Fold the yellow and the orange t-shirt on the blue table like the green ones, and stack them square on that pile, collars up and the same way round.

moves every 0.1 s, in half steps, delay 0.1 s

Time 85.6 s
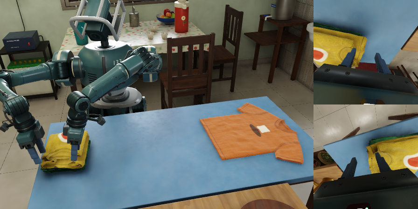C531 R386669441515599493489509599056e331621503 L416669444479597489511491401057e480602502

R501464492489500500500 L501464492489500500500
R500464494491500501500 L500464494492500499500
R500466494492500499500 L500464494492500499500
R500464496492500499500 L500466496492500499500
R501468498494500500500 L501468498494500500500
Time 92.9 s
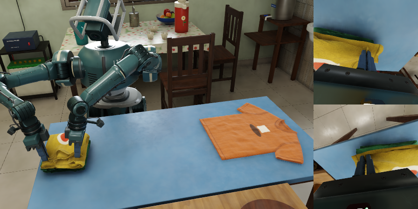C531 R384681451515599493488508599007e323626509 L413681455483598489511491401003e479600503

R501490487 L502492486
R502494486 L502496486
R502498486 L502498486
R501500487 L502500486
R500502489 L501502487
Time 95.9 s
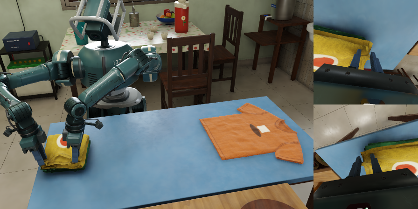C531 R385678445515599493489508599032e328625505 L414678448484598490511491401033e477603502

R499484493500502500500 L500484494
R500472496 L502472494503502499500e505506498
R500464500502502501500e507478499 L503464499
R499460502503504503500 L504462502503502497500
R498456506503504503503 L503456503503504497503
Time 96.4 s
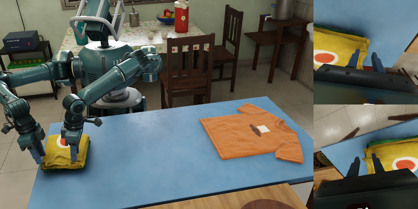C531 R385673443515599494490507599036e329623504 L415673447484598491510493401036e478604502

R495454513504504502500 L503454508503504497500
R493452517504504502500 L505452513503504497500
R493452523503504503500 L508450516503504497500
R490456530503504503500 L510454522503504497500
R488456534504504502500 L511456526504504495500
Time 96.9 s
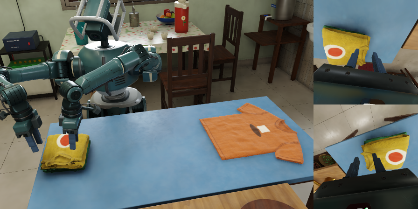C531 R383660447512599496493504600039e329617506 L416660449487599495506495400039e478599504

R486458540504504502500 L511458531504504495503
R487462542504504502503e482480523 L512462533503502497500
R486466544503504503500 L512466533503502497500
R486470544504504502500 L512470533503502497500
R488476540504502502500 L511476531503504497500
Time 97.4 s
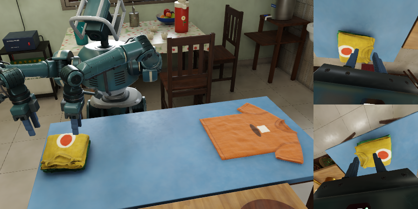C531 R380649458510600498497502600042e324613511 L419649457490599498503498400042e481591508

R488480534 L509480525
R494488519502502501500 L506488516
hold
R500500500
hold
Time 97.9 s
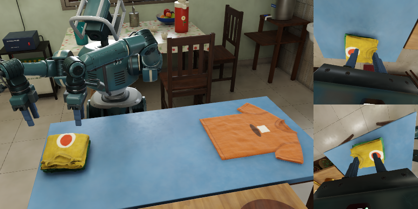C531 R377645465509600500499500600042e321612515 L421645463491600499502499400042e484587511

R500500500
B500502501
B500506501
B499510502
B499514503
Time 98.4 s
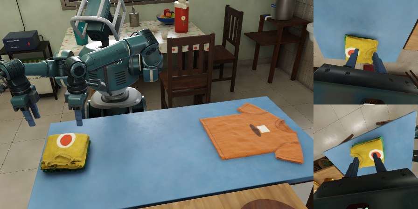C531 R379645465509600500499500600042e322612515 L423645463491600500502500400042e486587511

B498517504
L500500500 B498521505
B498524506
B498527507
B498529508
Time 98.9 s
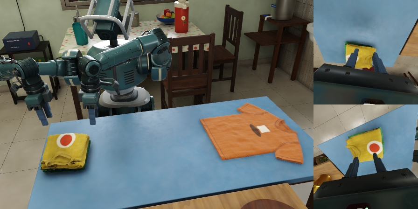C531 R392645465509600500497500600042e333612514 L436645464491600499504500400042e496587513

B497532508
B497534508
B497536508
B497537509
B497538510
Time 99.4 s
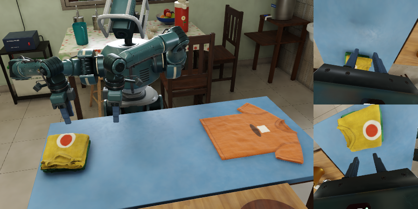C531 R411645466509600501494500600042e353612514 L455645467491600499506500400042e516587518

B497539510
B497539509
B497538509
B497537509
B497536509
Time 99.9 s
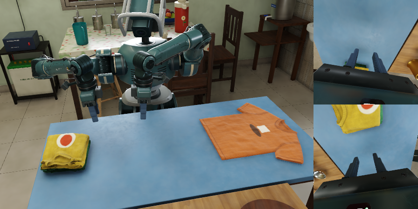C531 R439645469509600501490500600042e376612514 L482645471491600499510500401042e539587524

B497535509
B497534508
B497531507
B497528507
B498525507
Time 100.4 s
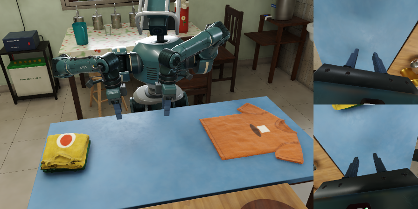C531 R460645472509600501487500599042e397612515 L504645475491600498513500401042e559587530

B498522506
B499519504
B499515503
B499512503
B499508502
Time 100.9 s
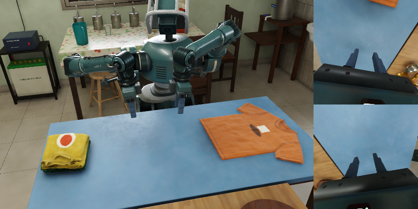C531 R472645474509600502485500599042e409612516 L516645478491600498515500401042e571587534

hold
hold
hold
hold
hold
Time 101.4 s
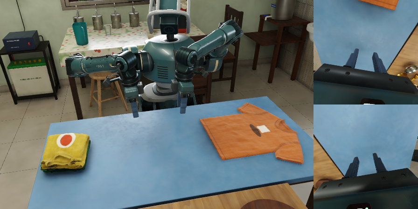C531 R474645474509600502485500599042e411612516 L517645478491600498515500401042e573587535

R517500511500492500500 L510502496500508500500
R533500525500484500500 L521502491500514500500
R543502531499482502500 L529502488500518500500
R545502532499480502500 L530504486499520497500
R547504533498478499500 L530506486499522497500
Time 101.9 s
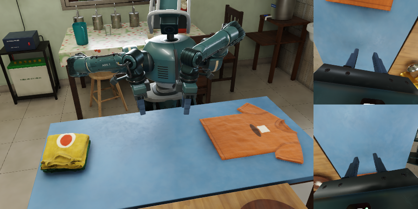C531 R481645479508600502474500597042e414611515 L522645477491600499505499400042e576588534

R548504535498476499500 L532506485500522500500
R552506537499476502500e527486487 L534506486498522499500
R554506538499474502500 L536508487499524497500
R554508538500472500500 L536510487499526497500
R554510538500472500500 L534512486499526497500
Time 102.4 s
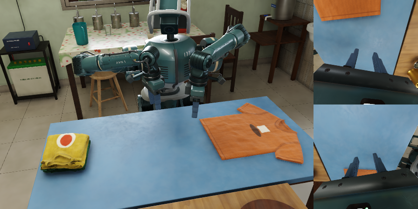C531 R495646489507600502453501588042e421609511 L531647473493600500483499401042e581591533

R556512538500472500500 L534514486500526500500
R555512540498470499500 L534516486500528500500
R555516540497470501500e544492484 L534518486499530497500
R554518538499470502500e547490485 L534518486499530497500
R554520538500470500500 L531520487499530497500
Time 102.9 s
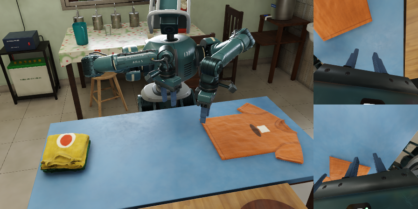C531 R509650500505600502430502572042e432608506 L540651469494600501458498409042e586595531

R552522537500468500497 L531520487499528497497
R552522537497468501500 L529522488498528499500
R553524535497468501500 L531524489498530499500
R549526533500468500500 L528528490499530497500
R546528530500470500500 L526528489499530497500
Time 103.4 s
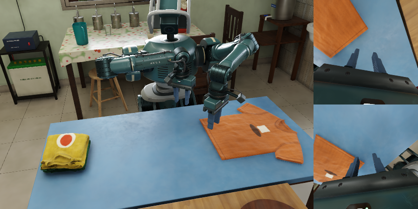C531 R523656510503600502412502548039e446608502 L549657466496600501434498425039e590600530

R544530529497470501500 L524528490501530498500
R543530531497470501500e550506495 L525530493500530500500
R540532528500470500500e549508497 L522532494498528499500
R539532525500470500500 L520532493499528497500
R536534524497470501500 L518532494499528497500
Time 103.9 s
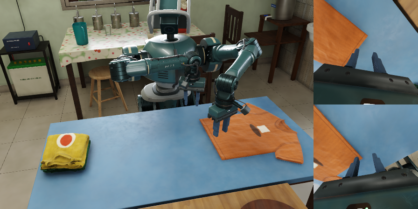C531 R534664518502600502403501524039e460611500 L555665464497600501418498443039e594605528

R534534523497472501500 L518532494498526499500
R532534522500474500500 L517532496498526499500
R530534521500474500500 L515534495499524497500
R527534518498474499500 L512532496501524498500
R525534517497476501500 L512530498500522500500
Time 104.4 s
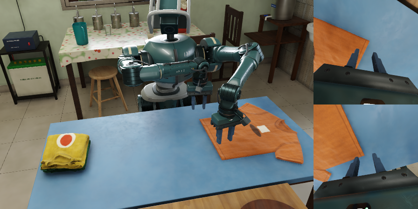C531 R544674524501600501400501495039e471616500 L559675462499600500405500468039e597610527

R524532514499480502500 L512530498498520499500
R522530514500484500500 L509530499498516499500
R519530512 L507528499
R515528511e518510503 L507526499
R508516506500500500500e512502503 L504514500500500500500
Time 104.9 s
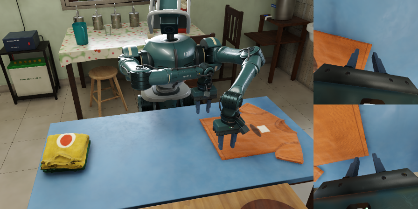C531 R550682528500600500402500482039e480621501 L562682462500600500402500481039e599614527

Re504498502
L498500499
hold
L500500500
R502502501 L500502500
R503516503501500498500 L498518499501500498500
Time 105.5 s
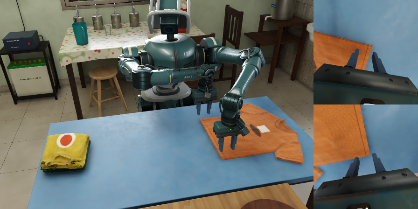C531 R550684529500600500402500481039e481621501 L562684462500600500402500481039e599615526

R505532504502498496500 L494534498502500496500
R504538502 L494538498502500496500
R502534501499500497500 L496532498499500497500
R501526503 L498526499
R501518503501500498500 L498518499
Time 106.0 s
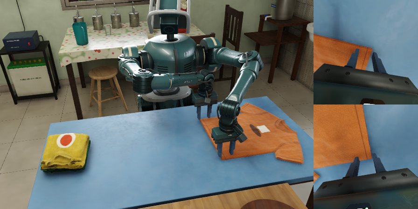C531 R551690529502600501402502481039e481625501 L561690462502600501402502481039e597618525

R500514500 L500514500
R501510498 L500512500
R500506500500500500497
hold
hold
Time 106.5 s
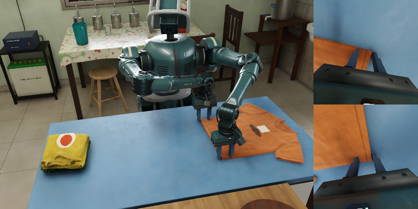C531 R551694530503600501402503481037e481627501 L561694461502600500402502481039e597620524

hold
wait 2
R502504501500500500497 L504504502501500498494
R504504500500500500492 L506504502501500498489
R504504500 L506502500
R504504500500500500494 L506504500502500501494
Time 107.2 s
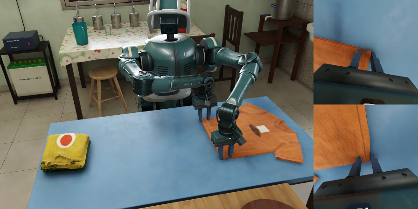C531 R552694530504600500402504481028e482627501 L562694462504600500402504481028e597620524

R506504500 L506504500
R506504500501500503495 L506504502500500500495
R506504502 L508504501
R506504502500500500496 L506504500500500500496
R506504500 L508504501
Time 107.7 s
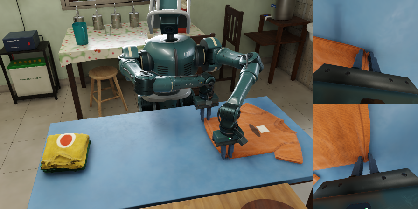C531 R553694530503600501402504481018e483628501 L563694462504600501402504481018e598620525

R506504500500500500493 L506504502500500500493
R508504501501500503493 L510504502500500500493
R508504501 L508504501
R506504502500500500500 L506504500
hold
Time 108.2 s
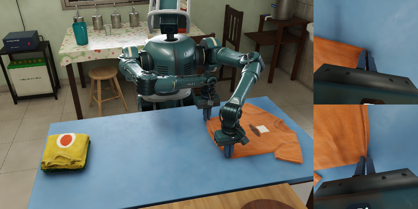C531 R555694530503600501402503481007e485628502 L565694462504600501402504481005e599620525

hold
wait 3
R496498498 L498498499
R492490499501500498500 L494490500499500497500
R486484498 L486482496497500497495e486482498
R481480499501500498500 L482478497
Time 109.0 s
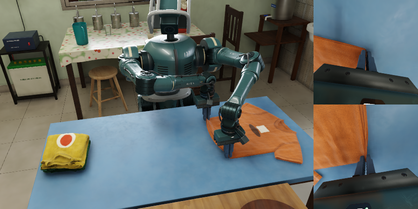C531 R554693530505600501402505481006e484627501 L564693462505600500402505481005e599619525

R478478495502500496500e472480495 L478476495497500497500
R476476496502500496500e466484492 L474476494
R469476496502500496500e460486492 L468476493497500497500
R464476494e456486492 L464476494497500497500
R460478492501500498500 L461480495496502494500
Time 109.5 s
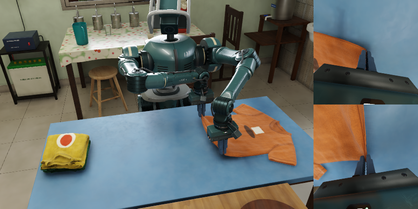C531 R547686529508600501402508481006e476624499 L557687461508600498402507481004e593615524

R457480493502500496500 L457478493
R455482494502500496500 L454480492497500497500
R451484493502500496500 L450482490497500497500
R449484492 L450484490496500494500
R449486492501500498500 L449486492
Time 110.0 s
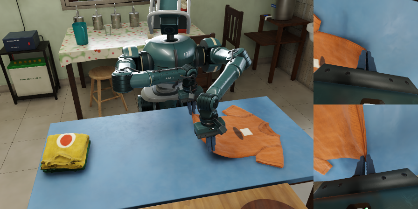C531 R535681527511599502402511481006e461622498 L545681459512599495402511481004e583613522

R453490493501500498500 L452490491497500497500
R456492492501500498500 L454492492497500497500
R457492493501500498500 L457492493497500497500
R464494494501500498500 L466494494
R479498498 L480498496
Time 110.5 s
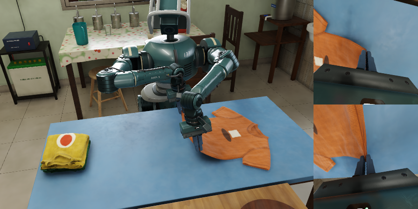C531 R523678524513599503403514481006e446622499 L533679457515599493403513481004e570615521

R494500500
L500500500
hold
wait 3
B500499500
B500496500
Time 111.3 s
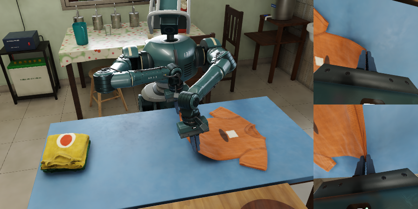C531 R521678524513599503403514481006e442622499 L531678456515599493403513481004e567615521

B500491500
B500487500
B500483500
B500479500
L500500500 B500476500
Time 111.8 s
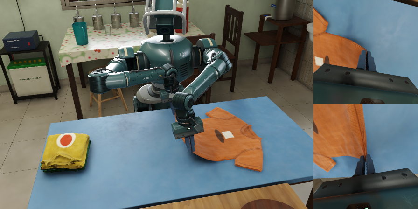C531 R516678523513599503403514481006e437622498 L526678455515599493403513481004e562615520

B500473500
B500470500
B500467500
B501465500
B501464500
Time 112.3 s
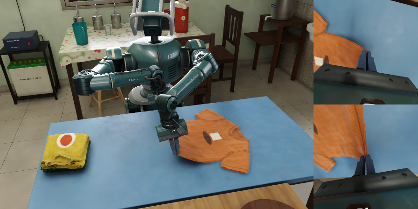C531 R499678520513599503403514481006e422622495 L509678452515599493403513481004e547615517

B500463500
B500462500
B500462500
B500462500
B500462500
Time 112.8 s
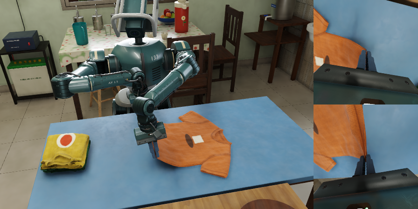C531 R479678516513599503403514481006e403622491 L489678448515599493403513481004e527615513

B500464500
B500466500
B500468500
B500470500
B500473500
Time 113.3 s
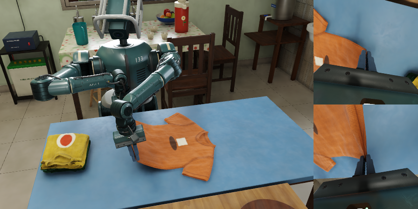C531 R461678512513599503403514481006e384622488 L471678444515599493403513481004e508615509

B501477501
B501480501
B500484500
B500488499
B500492500
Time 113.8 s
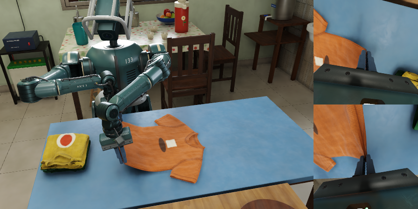C531 R450678510514599503403514481006e372622485 L460678442515599493403514481004e496615507

hold
hold
hold
hold
R500498500 L500498500
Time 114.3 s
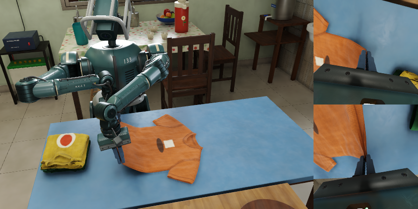C531 R449678510513599503403514481006e370622485 L459678442515599493403513481004e495615507

R500484500 L500484500
R500468500499500502500 L500468500497500501500
R502458501498500504500 L502456501497500503500
R504454502 L504452502497500503500
R504450500500500504500 L504450502497500503500
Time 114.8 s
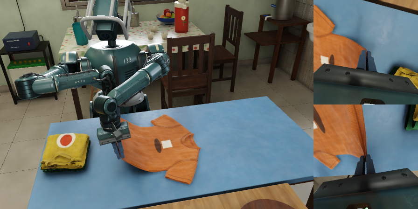C531 R449673510512599502403512481006e371619485 L459672442514599491403512481004e496612507

R506446500 L504446502495500502500
R510444502500500504500 L508444501495500502500
R510444502498500504500e516462509 L510444502495502502500
R512448503498500504500 L514446504494502504500
R514448504500500506500 L516448502494500504500
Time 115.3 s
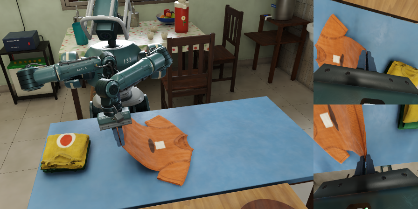C531 R451657510509600502402509481006e375611487 L461657443511598486402509481004e499604510

R518450503500500506500 L518450503496500505500
R520452504498500504500 L518454503496500505500
R522458505498500504500 L520458504495500502500
R522462505498500504500 L522460505495500502500
R524466504498500504500 L524464506494500504500
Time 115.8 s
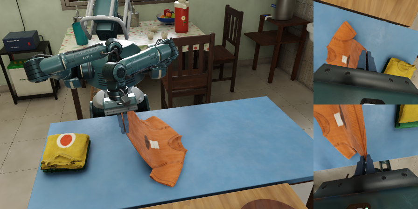C531 R456645511504600501402505481006e383603489 L466645443508598482402505481004e506598514

R524470506500500504500e531474513 L524470506
R524474506500502504500 L524474506497500503500
R522478505498502504500 L522478505497500503500
R520482504 L522482505497500503500
R516486502499500502500 L518486503497500501500
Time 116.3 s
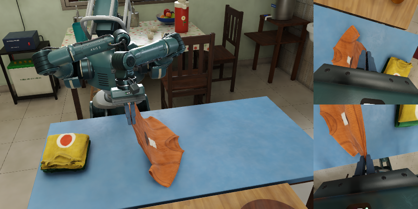C531 R462636513500600500402500481006e391597492 L472637445505597478402501481004e513593518

R510492502 L510492502
hold
hold
hold
hold
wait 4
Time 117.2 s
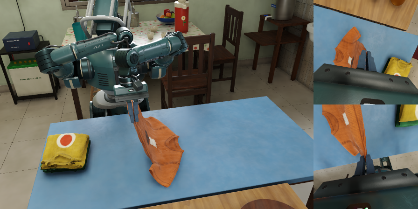C531 R464635513500600500402500481006e394596493 L474635446505597477402500481004e515592519

R502488501 L502488501497500501500
R506476500 L506476500495500502500
R510466502499500502500 L510466502493500501500
R512462503e516478518 L512460503494500500500
R512456503499500502500e515466526 L512454503494500500500
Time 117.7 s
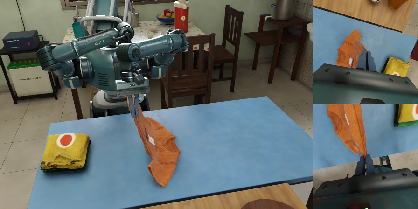C531 R465631514499600500402499481006e396594495 L475631446504596474402499481004e517591521

R513450501499500502500e515458532 L514450504493500501500
R514448502499500502500e517462533 L516448502493500501500
R516448502501500503500e520464534 L514448502493500501500
R514448502501500503500e521462539 L514448502493500501500
R514450504499500502500e522468535 L514448504491500501500
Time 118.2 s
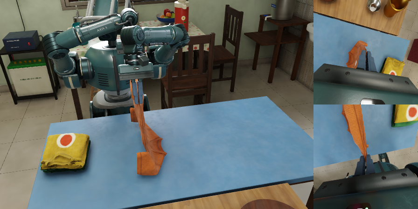C531 R469616514497600500402497481006e400584503 L479616446503594467402497481004e518586524

R514454504 L514452504491500501500
R512458503499500502500 L513458501493500501500
R508466501 L509466499495498502500
R508474501499500502500 L506474500
R504484500 L504484502498500499500
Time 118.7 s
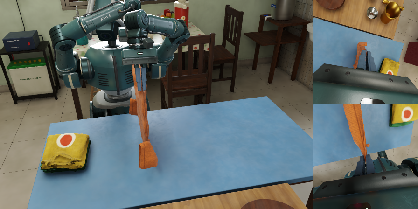C531 R472605515495600500402495481006e405579510 L483605447503592461402495481004e518583528

R502494501
R500500500
hold
hold
hold
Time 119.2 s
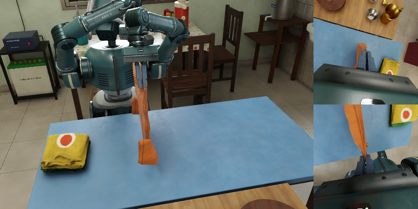C531 R473604515495600499402495481006e407579511 L483603447503592461402495481004e518582528

hold
hold
hold
hold
hold
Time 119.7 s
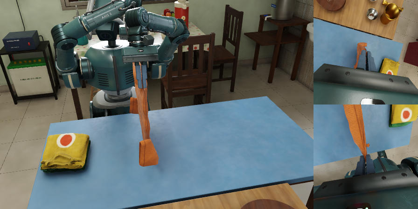C531 R473604515495600499402495481006e407579511 L483603447503592461402495481004e518582528

hold
hold
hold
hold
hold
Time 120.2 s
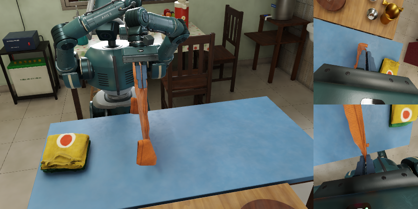C531 R473604515495600499402495481006e407579511 L483603447503592461402495481004e518582528

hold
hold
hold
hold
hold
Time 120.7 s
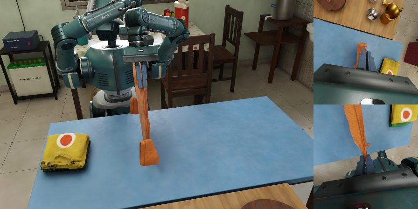C531 R473604515495600499402495481006e407579511 L483603447503592461402495481004e518582528

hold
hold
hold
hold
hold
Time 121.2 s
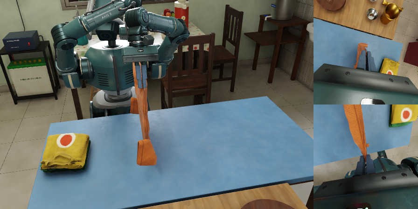C531 R473604515495600499402495481006e407579511 L483603447503592461402495481004e518582528

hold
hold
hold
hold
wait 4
B500505500
